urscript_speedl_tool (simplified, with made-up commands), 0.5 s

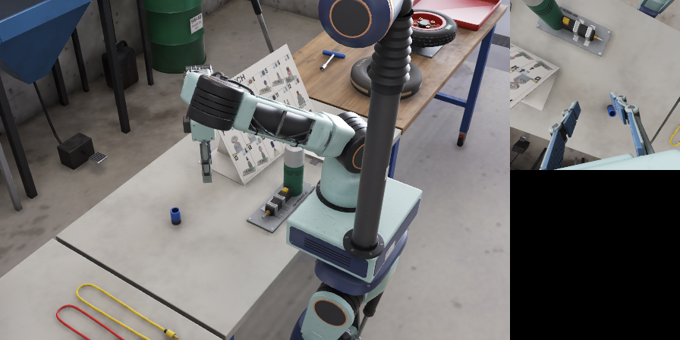R -142 1042 1298, 1 100 0, 7 0 -100, 69. Base. Camera 2029, -1 63 78, 100 1 0

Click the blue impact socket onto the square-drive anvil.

speedl(in_tool([-0.172, 0.064, 0.119, 0.00, -0.01, -0.35]), a=5)
rq_move(127)
set_base([0.000, 0.000, 0.000])
